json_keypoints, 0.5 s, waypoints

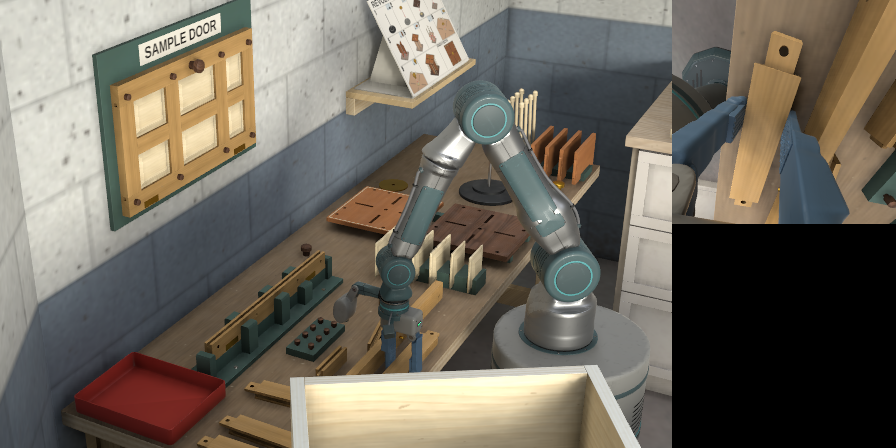R 343 200 12, 1 -1 -100, 100 -3 1, 44. Base. Camera -448 2036 1310, 41 -81 -43, -89 -45 0
{"arm": {"points": [342.0, 200.9, 132.1, 310.9, 200.7, 11.9, 374.8, 198.6, 12.4]}, "base": [0.0, 0.0, 0.000]}

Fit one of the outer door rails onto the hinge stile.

{"arm": {"points": [344.8, 213.5, 191.3, 322.3, 204.3, 70.7, 375.8, 213.0, 72.3]}, "base": [0.0, 0.1, 0.000]}
